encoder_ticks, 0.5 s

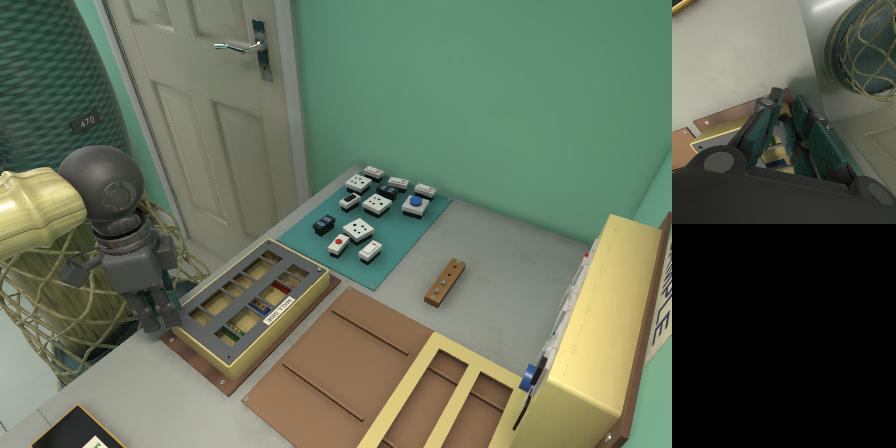R joints 94 63 80 135 -93 -86 -147, 519 -235 840, -2 -2 -100, -63 78 0, 15. Torso joints 562. Camera 924 -485 1321, -31 70 -64, 93 37 -4
3116,2769,2960,3580,992,1075,370,15,562

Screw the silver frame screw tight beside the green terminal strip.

3118,2762,2961,3581,1006,1078,694,0,558
